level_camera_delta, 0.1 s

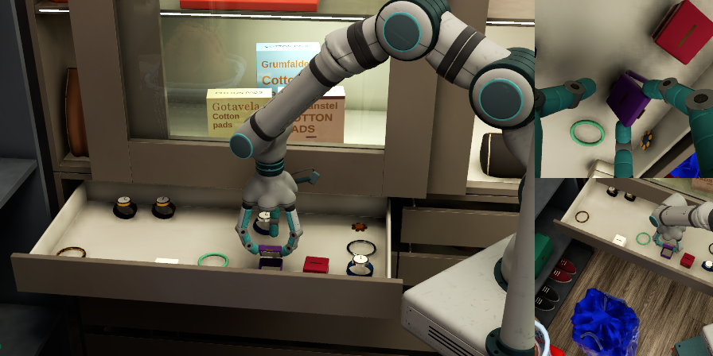R -6 944 1449, 0 100 0, -14 0 -99, 62, tips 0 -48 179, 33 17 181, -32 18 181. Camera 1017, -1 48 88, 100 1 0

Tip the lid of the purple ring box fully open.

R500501506483500502485t500501499i477497492m523498492
